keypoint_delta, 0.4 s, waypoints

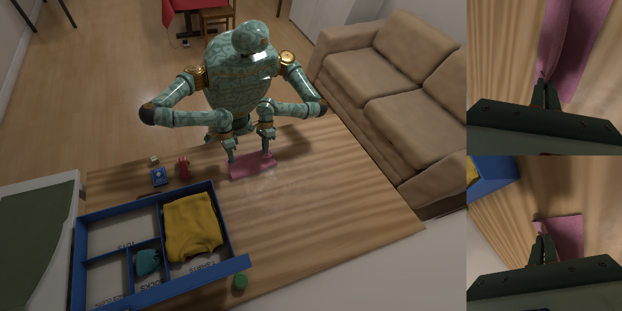R 23 837 518, 22 87 -44, -25 49 84, 4. L 185 839 579, 8 87 -48, -29 48 83, 5. Base. Camera 1677, 3 84 54, 100 -4 0

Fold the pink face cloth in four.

R492529524501493492504491483 L491528524506491484503493492 B500500500
